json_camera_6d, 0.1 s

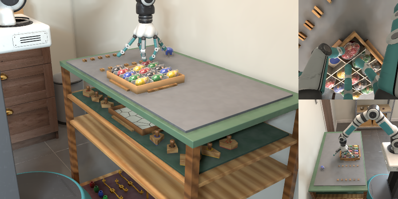R -15 -187 1620, 0 92 38, 44 34 -83, 35, tips 0 -25 147, 113 -36 129, 15 21 147, -15 21 147, -111 -36 131. Base. Camera 522, 0 -92 -38
{"arm": {"position": [-0.015, -0.187, 1.620], "rotation": [0.896, -0.172, 0.409, 0.443, 0.339, -0.830], "gripper": 0.035, "thumb": [0.000, -0.025, 0.147], "index": [0.113, -0.036, 0.129], "middle": [0.015, 0.021, 0.147], "ring": [-0.015, 0.021, 0.147], "little": [-0.111, -0.036, 0.131]}, "base": [0.000, 0.000, 0.000]}

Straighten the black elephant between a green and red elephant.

{"arm": {"position": [-0.013, -0.184, 1.606], "rotation": [0.888, -0.177, 0.423, 0.459, 0.335, -0.823], "gripper": 0.033, "thumb": [0.000, -0.024, 0.147], "index": [0.112, -0.036, 0.130], "middle": [0.014, 0.020, 0.147], "ring": [-0.014, 0.020, 0.146], "little": [-0.114, -0.037, 0.128]}, "base": [0.000, 0.000, 0.000]}
